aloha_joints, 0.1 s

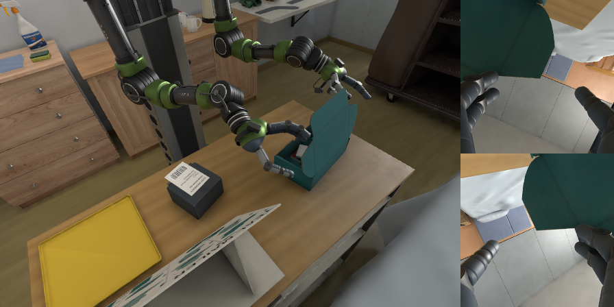R joints -14 1 102 -44 -50 -39, 679 -118 1001, 91 33 -26, -25 92 29, 92, tips 0 -56 146, 12 54 147, -12 54 147. L joints -1 0 103 -30 -42 -55, 683 199 1001, 90 -36 -26, 28 92 -29, 92, tips 0 55 145, 12 -54 146, -12 -54 147. Torso joints 669. Base. Camera 867 -492 1430, -52 46 -72, 71 70 -8
[-0.020, 0.005, 1.802, -0.526, -0.726, -0.957, 0.73, 0.000, 0.055, 0.145, 0.012, -0.054, 0.146, -0.012, -0.054, 0.147, -0.245, 0.023, 1.782, -0.776, -0.873, -0.680, 0.73, 0.000, -0.056, 0.146, 0.012, 0.054, 0.147, -0.012, 0.054, 0.147, 0.669, 0.000, 0.000, 0.000]

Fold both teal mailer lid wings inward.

[-0.049, -0.005, 1.685, -0.778, -0.456, -0.720, 0.73, 0.000, 0.055, 0.145, 0.012, -0.054, 0.146, -0.012, -0.054, 0.146, -0.272, 0.022, 1.653, -1.056, -0.647, -0.423, 0.73, 0.000, -0.056, 0.145, 0.012, 0.054, 0.147, -0.012, 0.054, 0.147, 0.669, 0.000, 0.000, 0.000]
